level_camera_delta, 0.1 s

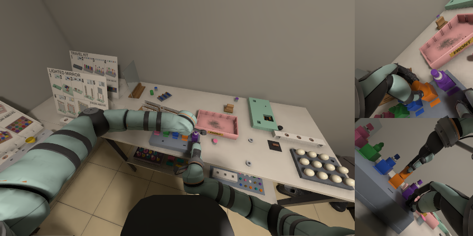R 94 564 284, 15 82 56, 21 -58 79, 0, tips 13 44 102, 22 40 103, 4 36 100. L 44 508 355, 0 100 0, -7 0 -100, 20, tips 13 -24 104, 20 -57 105, 6 -57 105. Base. Head 0 45. Camera 617, 0 76 65, 100 0 0

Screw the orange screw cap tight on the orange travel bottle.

R500501501500500500500t496492502i503499500m499505504 L500500500500517500485t501487496i499507498m500507498 B500500500
